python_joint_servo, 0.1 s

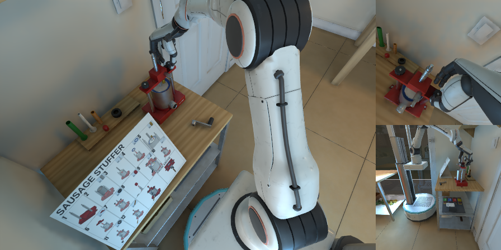R joints 34 35 82 25 47 -72, 698 -297 1007, -3 7 -100, 100 6 -3, 39, tips 22 35 177, 34 96 178, 9 96 178, -14 58 94, -30 55 85. Torso joints 571. Base. Camera 162 152 1614, 36 -37 -86, -77 -63 -5
arm.servo_j([0.591, 0.618, 1.439, 0.440, 0.827, -1.264])
arm.gripper.move(0.039)
arm.move_thumb(0.022, 0.035, 0.177)
arm.move_index(0.034, 0.096, 0.178)
arm.move_middle(0.009, 0.096, 0.178)
arm.move_ring(-0.014, 0.058, 0.094)
arm.move_little(-0.030, 0.055, 0.085)
torso.move(0.571)
base.move(0.000, 0.000, 0.000)

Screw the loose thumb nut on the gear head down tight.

arm.servo_j([0.636, 0.687, 1.329, 0.418, 1.046, -1.550])
arm.gripper.move(0.036)
arm.move_thumb(0.024, 0.039, 0.176)
arm.move_index(0.034, 0.096, 0.177)
arm.move_little(-0.030, 0.055, 0.084)
base.move(0.000, 0.000, 0.001)
